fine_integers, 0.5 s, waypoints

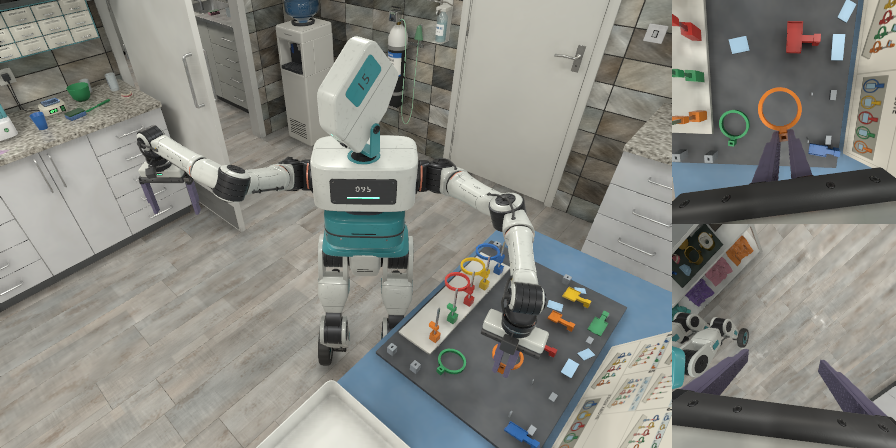R 171 -603 235, 0 0 -100, 0 -100 0, 128. L 620 353 111, 1 0 -100, 49 87 0, 14. Base. Camera 1236 44 1079, -76 -9 -64, -8 100 -5
17053,-60346,23470,31412,3,-2,12800,61960,35261,11082,7912,30342,56,1434,0,0,0

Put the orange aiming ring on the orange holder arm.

17050,-60351,23464,31416,2,0,12800,56053,29392,19101,-3587,31119,201,33,-1,-1,1
